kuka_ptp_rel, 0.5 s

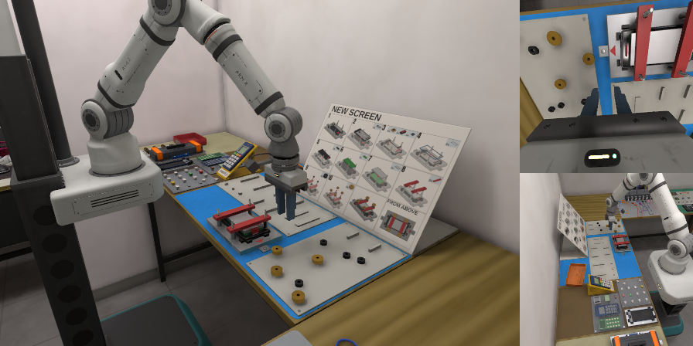R joints 58 41 100 2 39 -60, 358 -470 905, 3 0 -100, 0 100 0, 28. Torso joints 543. Base. Camera -90 -1068 1305, 49 79 -37, 84 -54 -3

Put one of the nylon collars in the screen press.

PTP_REL {A1 -1.75, A2 11.56, A3 -19.60, A4 -1.98, A5 8.72, A6 3.17}
